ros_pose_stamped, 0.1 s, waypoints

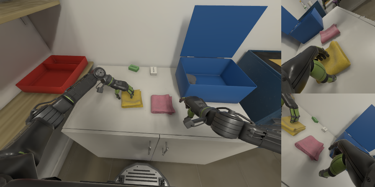R 401 -198 125, 28 8 -96, 94 16 28, 54, tips 15 -1 125, 15 94 125, 7 43 74, -10 41 66, -21 39 60. L 539 127 38, -2 -12 -99, -12 99 -11, 66, tips 15 -6 125, 21 -87 125, 4 -88 125, -13 -88 122, -28 -90 109. Base. Head 3 49. Camera 100 3 581, 66 3 -75, 5 -100 0
right_pose: {position: {x: 0.4013, y: -0.1983, z: 0.1251}, orientation: {x: 0.636, y: 0.758, z: 0.120, w: 0.081}}
right_gripper: {position: 0.0543}
right_thumb: {thumb_x: 0.0151, thumb_y: -0.0005, thumb_z: 0.1245}
right_index: {index_x: 0.0147, index_y: 0.0941, index_z: 0.1255}
right_middle: {middle_x: 0.0066, middle_y: 0.0434, middle_z: 0.0744}
right_ring: {ring_x: -0.0098, ring_y: 0.0407, ring_z: 0.0662}
right_little: {little_x: -0.0212, little_y: 0.0391, little_z: 0.0595}
left_pose: {position: {x: 0.5391, y: 0.1275, z: 0.0380}, orientation: {x: 0.059, y: -0.996, z: 0.058, w: 0.012}}
left_gripper: {position: 0.0662}
left_thumb: {thumb_x: 0.0152, thumb_y: -0.0062, thumb_z: 0.1247}
left_index: {index_x: 0.0210, index_y: -0.0871, index_z: 0.1253}
left_middle: {middle_x: 0.0040, middle_y: -0.0877, middle_z: 0.1252}
left_ring: {ring_x: -0.0126, ring_y: -0.0884, ring_z: 0.1219}
left_little: {little_x: -0.0278, little_y: -0.0898, little_z: 0.1090}
base: {forward: 0.0000, left: 0.0000, turn_left: 0.000}
head: {pan: 0.049, tilt: 0.850}

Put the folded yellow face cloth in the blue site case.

right_pose: {position: {x: 0.4013, y: -0.1981, z: 0.1256}, orientation: {x: 0.636, y: 0.758, z: 0.120, w: 0.081}}
right_gripper: {position: 0.0538}
right_thumb: {thumb_x: 0.0151, thumb_y: -0.0006, thumb_z: 0.1246}
right_index: {index_x: 0.0148, index_y: 0.0934, index_z: 0.1254}
right_ring: {ring_x: -0.0099, ring_y: 0.0407, ring_z: 0.0663}
right_little: {little_x: -0.0204, little_y: 0.0390, little_z: 0.0594}
left_pose: {position: {x: 0.5422, y: 0.1270, z: 0.0274}, orientation: {x: 0.059, y: -0.997, z: 0.058, w: 0.012}}
left_gripper: {position: 0.0665}
left_thumb: {thumb_x: 0.0152, thumb_y: -0.0057, thumb_z: 0.1247}
left_index: {index_x: 0.0203, index_y: -0.0872, index_z: 0.1253}
left_middle: {middle_x: 0.0039, middle_y: -0.0884, middle_z: 0.1252}
left_ring: {ring_x: -0.0126, ring_y: -0.0882, ring_z: 0.1219}
left_little: {little_x: -0.0277, little_y: -0.0898, little_z: 0.1093}
base: {forward: 0.0002, left: 0.0004, turn_left: 0.000}
head: {pan: 0.032, tilt: 0.844}
